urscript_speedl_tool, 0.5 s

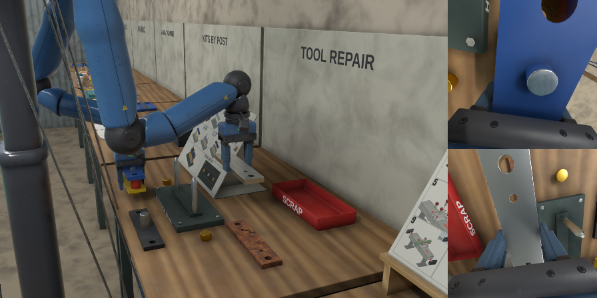R 35 398 1139, 1 100 0, -94 0 -35, 54. L -311 540 1354, 0 100 0, -93 0 -36, 58. Base. Camera 569, 0 29 96, 100 0 0

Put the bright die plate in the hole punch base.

speedl(in_tool([-0.188, 0.153, -0.001, 0.00, 0.00, 0.00]), a=5) # right
rq_move(136) # right
speedl(in_tool([0.000, 0.000, 0.000, 0.00, 0.00, 0.00]), a=5) # left
rq_move(124) # left
set_base([0.000, 0.000, 0.000])
